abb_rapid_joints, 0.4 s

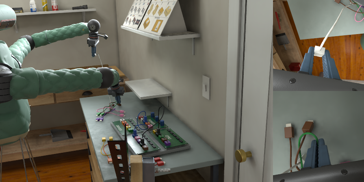R joints 82 -22 -104 53 -98 58 27, 764 519 56, 21 27 -94, 79 -61 0, 3. L joints 125 81 -112 107 -93 108 -4, 637 649 395, -4 23 -97, -46 -87 -19, 19. Torso joints 778. Base. Camera 262 -1561 745, 28 92 -28, 95 -31 -5
T_ROB_R: MoveAbsJ [82.4,-21.9,-104.0,52.8,-98.5,58.2,26.6], vmax, fine, tool0;
T_ROB_R: g_MoveTo 3.0;
T_ROB_L: MoveAbsJ [125.4,80.7,-111.9,106.8,-93.0,108.5,-4.1], vmax, fine, tool0;
T_ROB_L: g_MoveTo 18.8;
Set_torso [777.6];
Set_base [0.0,0.0,0.0];

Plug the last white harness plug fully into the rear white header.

T_ROB_R: MoveAbsJ [82.5,-21.8,-103.9,52.9,-98.3,58.2,26.4], vmax, fine, tool0;
T_ROB_R: g_MoveTo 0.0;
T_ROB_L: MoveAbsJ [125.4,81.9,-111.6,107.6,-93.4,108.8,-4.3], vmax, fine, tool0;
T_ROB_L: g_MoveTo 0.0;
